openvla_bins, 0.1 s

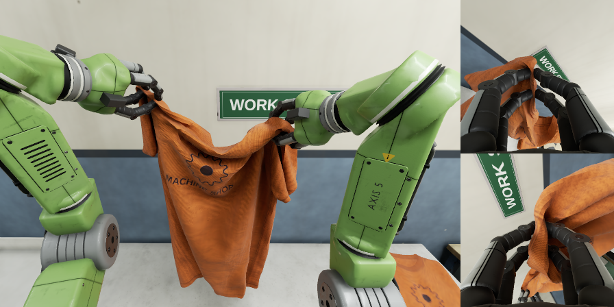R 107 -59 470, -35 1 94, -7 100 -4, 0, tips 19 -4 147, 18 11 147, -18 8 148, -18 -6 148. L -167 -127 442, 34 -16 93, 61 -72 -35, 0, tips 19 -1 146, 18 -16 145, -18 -13 145, -18 2 147. Base. Head 0 26. Camera 857, 0 -90 -44

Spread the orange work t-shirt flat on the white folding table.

133 118 124 135 133 119 0 128 128 128 128 128 128 128 128 128 128 128 128 125 133 130 124 126 117 0 128 128 128 128 128 128 128 128 128 128 128 128 128 128 128 128 128
